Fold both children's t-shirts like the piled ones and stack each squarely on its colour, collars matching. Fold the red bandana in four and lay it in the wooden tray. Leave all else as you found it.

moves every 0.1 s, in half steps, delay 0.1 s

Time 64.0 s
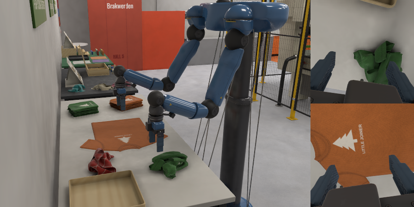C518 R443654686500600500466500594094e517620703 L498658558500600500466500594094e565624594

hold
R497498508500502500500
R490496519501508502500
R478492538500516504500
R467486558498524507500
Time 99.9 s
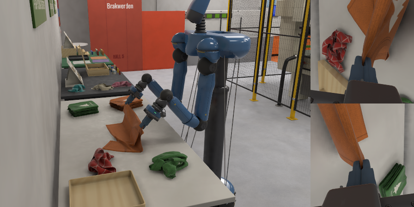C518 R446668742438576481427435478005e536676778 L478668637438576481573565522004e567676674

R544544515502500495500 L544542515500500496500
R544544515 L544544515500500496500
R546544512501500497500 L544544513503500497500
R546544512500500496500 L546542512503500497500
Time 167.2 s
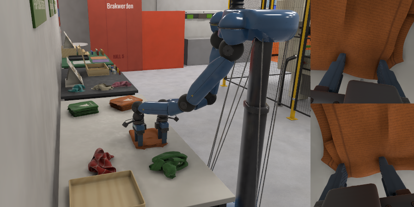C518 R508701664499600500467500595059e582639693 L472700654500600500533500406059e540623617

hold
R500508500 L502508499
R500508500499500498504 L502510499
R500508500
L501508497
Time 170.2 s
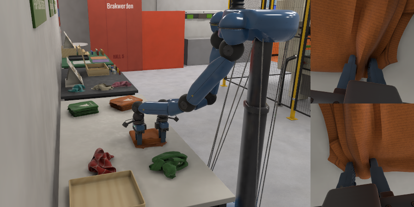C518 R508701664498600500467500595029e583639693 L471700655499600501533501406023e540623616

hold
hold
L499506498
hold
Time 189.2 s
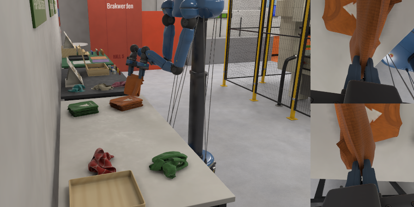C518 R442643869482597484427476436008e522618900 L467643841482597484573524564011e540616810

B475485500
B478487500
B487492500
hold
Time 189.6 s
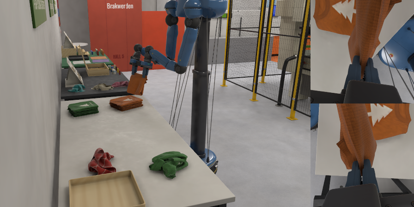C518 R450642879482597484427475436008e529618907 L475642850482597483573525564011e547616818

hold
hold
hold
hold
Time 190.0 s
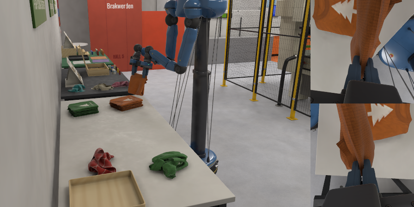C518 R449643877482597484427477436008e530618908 L473643848482597484573524564011e547616819

hold
hold
hold
hold
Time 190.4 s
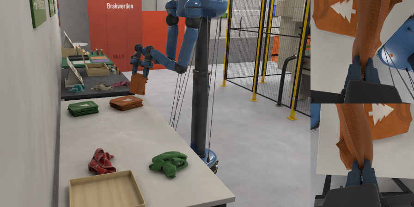C518 R450643879482597484427476436008e530618908 L475642850482597483573525564011e547616819

hold
hold
hold
hold
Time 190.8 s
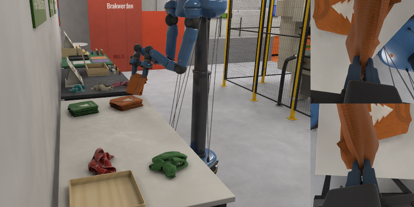C518 R449643877482597484427476436008e530618908 L474643849482597484573524564011e547616819

R507500506 L507500506
R507506508 L507504508
R511512511 L511510511
R511518513502498499500 L514518514502498499500
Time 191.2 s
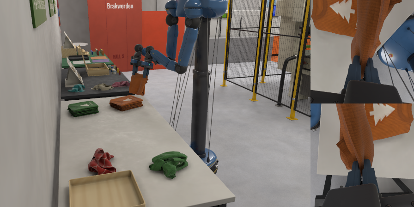C518 R451644879482597484427476436008e531619909 L476643851482597484573524564011e548616819

R511526511 L513526512
R510530509503500497500 L512530508503498497500
R503520503503500497500 L505522502
R494508496503500497500 L497510497503500497500
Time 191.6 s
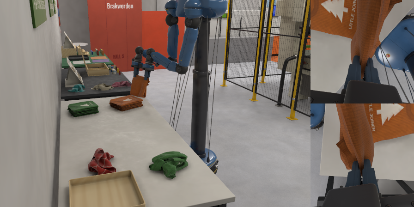C518 R453649881484598485427478435008e535619910 L478649853484597485573522565011e550616818

R484500487503500497500 L487502488505500496500
R477500479503500497500 L478500481505500496500
R471500475505500496500 L471500475503500497500
R470500473 L470500471503500497500
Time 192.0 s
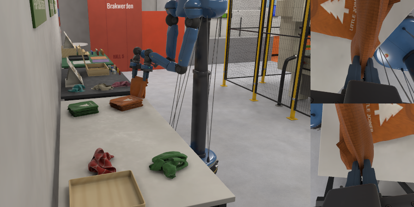C518 R449650878486598488426482435008e530619908 L475650850486598488573518565011e548616818

R470500473503500497500 L472500472503498497500
R474500476503498497500 L474500476503498497500
R474500478503498497500 L474500478503500497500
R477502479503500497500 L477502479503500497500
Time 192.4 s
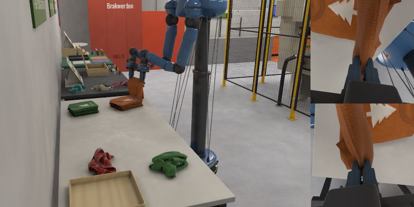C518 R443650872489599490426485434008e521618905 L468650844489599490574515566011e544615817

R477502479504500499500 L477502479503500497500
R475504480504500499500 L476502477
R475504480503500497500 L476504477503500497500
R477506479503500497500 L477506479
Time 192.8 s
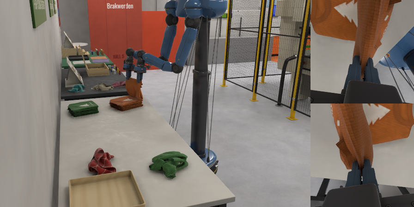C518 R437651867492599493426489434008e514616901 L463651839491599492574512566011e541614817

R477506479 L477506479503500497500
R478506481501500497500 L479508480
R479508480503500497500 L478508481501498497500
R479508480 L478510481501498497500
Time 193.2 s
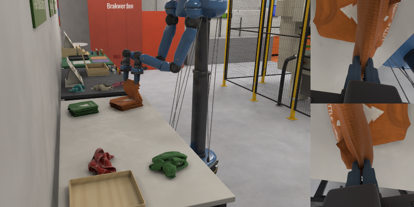C518 R432653863494600494425492434008e508614898 L458653835494600494574509566011e537613816

R478512481502500499500 L479512480503500497500
R478514483 L479512480
R480514482502500499500 L480514482502500499500
R483516485503500497500 L483516483502500499500
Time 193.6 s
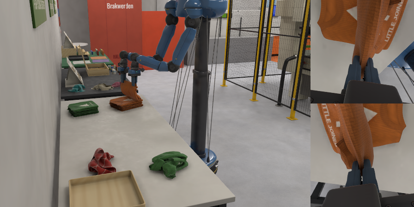C518 R428656859495600496425494434008e502612895 L453656830496600496574506566011e532612815

R487512488 L487512488
R491506493 L493506492
L499502496
hold
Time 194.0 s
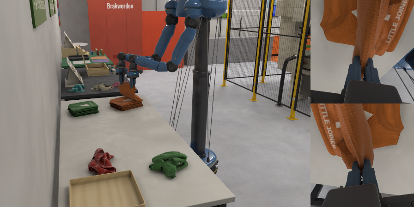C518 R425658856497600497425495434008e499610893 L450658828496600497575505566011e530611814

hold
hold
L500500500
R501500502
L501500502
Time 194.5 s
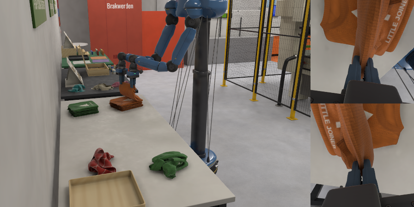C518 R425658856496600497425495434008e499610893 L450658828496600496575506566011e530611814

hold
hold
L502498499501500497500
hold
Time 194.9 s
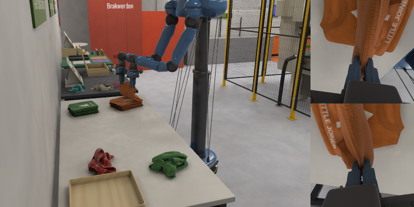C518 R425658857497600497425495434008e499610893 L450658828496600496575506566011e530611814

hold
R500500500
hold
hold
R503494501 L503494501
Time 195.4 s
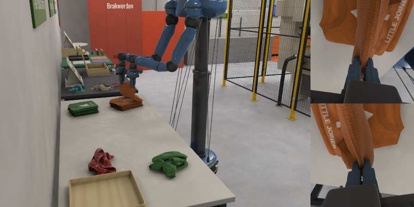C518 R425658856497600497425495434008e499610893 L450658828497600497575504566011e530611814

R503488503 L503488503498500501500
R507478506499498503500 L506478504
R510470509497498503500 L509470507499500503500
R511468511 L513468510
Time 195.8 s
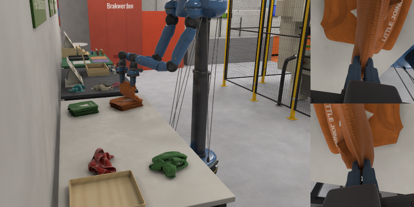C518 R426655857495600496426494433008e500610893 L451655829496600496575506566011e530611814

R514470514499500503500 L516470513498498501500
R517474515497500503500 L517472515496498501500
R517476515497500503500 L517474515497500503500
R520476518497498503500 L519476516497500503500
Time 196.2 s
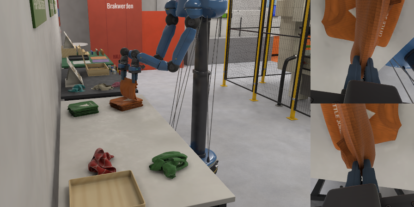C518 R429649860493600494426490434008e503612895 L454648832494600494574508566011e532612815

R522478519496498506500 L522478519495500504500
R525486520 L525484520495500504500
R526492522497500503500 L526492522495500504500
R524496523497500503500 L526496522497500503500
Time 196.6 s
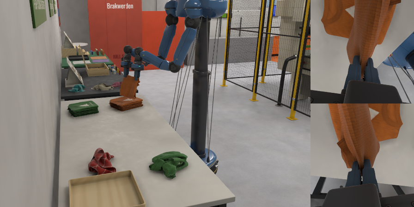C518 R434645865490599491427486433008e508614899 L459645836490599491574513566011e536613817

R521500522497500503500 L524498518497500503500
R517500515497500503500 L518500514
R512500508 L513500510499500503500
R506500504
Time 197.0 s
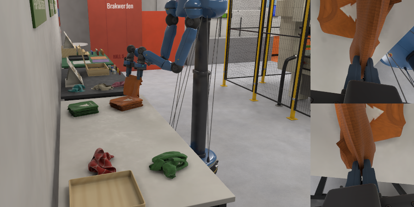C518 R438644869487598488427483434008e515616902 L464644840488599489574516565011e540614818

R501500502
hold
L500500500
hold
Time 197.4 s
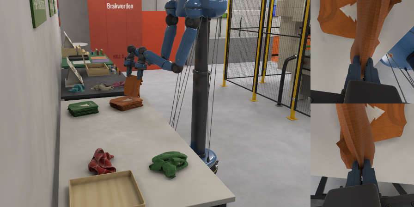C518 R439645869487599488427483434008e515616903 L464644840487599489574517565011e540614817

hold
hold
hold
hold
